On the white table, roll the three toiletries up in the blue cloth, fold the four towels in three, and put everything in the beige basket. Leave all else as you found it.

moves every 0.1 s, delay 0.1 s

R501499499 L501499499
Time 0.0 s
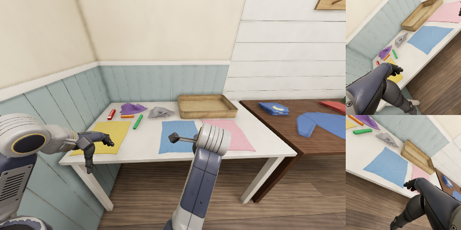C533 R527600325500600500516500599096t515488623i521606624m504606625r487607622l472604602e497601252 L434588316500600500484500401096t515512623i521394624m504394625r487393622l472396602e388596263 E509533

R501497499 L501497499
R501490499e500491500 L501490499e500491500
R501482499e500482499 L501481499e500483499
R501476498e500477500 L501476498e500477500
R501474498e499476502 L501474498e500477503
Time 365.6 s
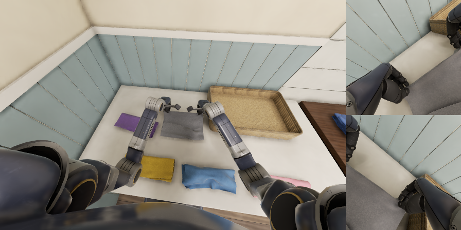C555 R545645356499599511506489599001t515539625i521555626m504554626r487547622l472549609e579619257 L495645362509599509481510402000t515467624i521451625m503453625r488453622l472451609e455626266 E508555

R498492484505500500500 L498491484506500499500
R498493483506500499500 L498493482506500499500t501486496
R498493481506500499500 L498494481505500499500
R498495481505500500500 L498495481505500499500
R498498482506500500500 L498497481506500499500
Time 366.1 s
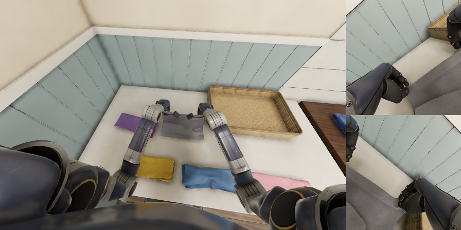C555 R544640347500597523506478597001t515539625i521555626m504554626r487547622l472549609e570626241 L494640353511597520482522404000t515467624i522451625m503453625r488453622l472451609e452628252 E508555

R498500482507500499500 L498500481507500499500
R498502482508500500500 L498503481508500499500
R497503482508500500500 L498505481508500498500
R497505482508500499500e439489462 L498506481508500498500m501504498
R498507483508500499500e449484465 L498506482508500499500
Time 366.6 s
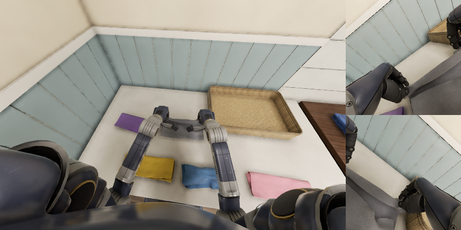C555 R543641338500593536506464593001t514539625i521555626m504554626r487547622l472549609e542625219 L493641343514593534482536408000t515466624i522450625m503452625r488453622l472451609e446626234 E508555

R499508484509500500500e468484469 L498508484508500499500
R498509484509500500500e485487471 L498509485508500498500
R499511485508500499500 L498511485508500498500
R499512486508500499500 L498512486508500499500
R498513488507500500500 L498512488508500499500
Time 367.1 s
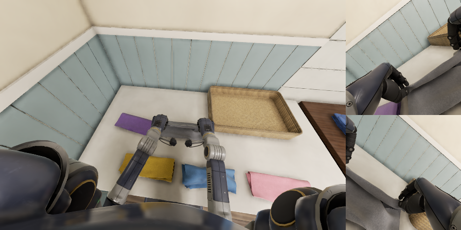C555 R542645331501587549505451587000t514539625i521555626m504554627r487547622l472549609e533619206 L492645336516587546484549414000t515466624i522450625m504452625r488453622l472451609e443622221 E508555

R498512490506500500500 L499511490507500499500
R500510492505500500500 L499510492505500499500
R500507494504500500500 L500507495503500499500
L500503497
hold
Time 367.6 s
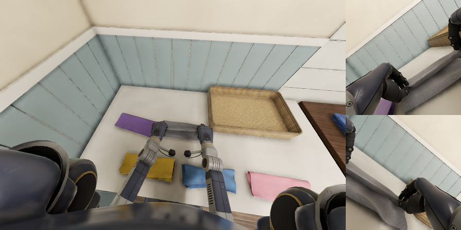C555 R541651326501581559505441581000t514539625i521555626m504554627r487547622l472549609e537617198 L491651332518581556485558420000t515466624i522450625m504452625r488453622l472451609e449618210 E508555

R500500500
L500500500
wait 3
R500500500
hold
hold
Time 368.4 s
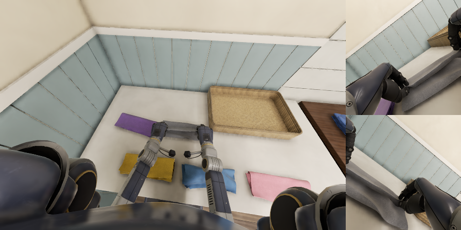C555 R542651326501581559505441581000t514539625i521555626m504554627r487547622l472549609e537617198 L491651332518581556485558420000t515466624i522450625m504452625r488453622l472451609e449618210 E508555

hold
Rt502512495i499493497m501496497r500503500l500503500 L500499499501501500500t501490497i499507498m500501499r499497501l499497500
R501499500t501498499i500504500m500507499r499514502l498511501 Lt500501500i500493501m500489501r499489501l498487501
Rt501484500i500514500m500513499r499526502l499523501 Lt500511500i499480500m500481501r499478502l499480501
Rt501480501i500514500m500517500r500523499l499521500 Lt500515501i499477500m500478501r500478501l501480500
Rt500483500i500515499r501515499l502515499 Li499482499m500487499r501487499
